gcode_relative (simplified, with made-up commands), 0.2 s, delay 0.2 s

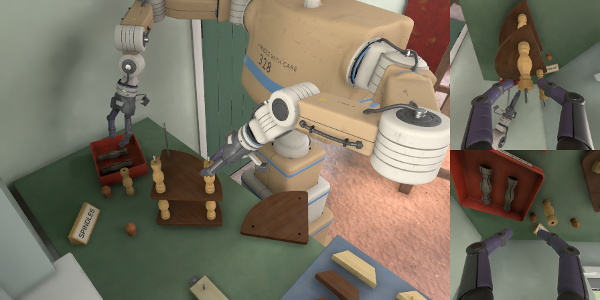R 526 -248 169, 41 8 -91, -18 98 0, 42, tips 0 -30 146, 0 29 147. L 387 81 240, 35 -54 -77, 85 52 2, 40, tips 0 30 146, 0 -27 147. Base. Camera 687 590 802, -42 -62 -66, -83 56 0

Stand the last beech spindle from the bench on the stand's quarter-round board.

T1 G91 G1 X0.2 Y20.7 Z-8.7 A0.0 B0.0 C0.0 S42.1
T2 G91 G1 X-8.7 Y14.5 Z19.6 A0.0 B0.0 C0.0 S40.0
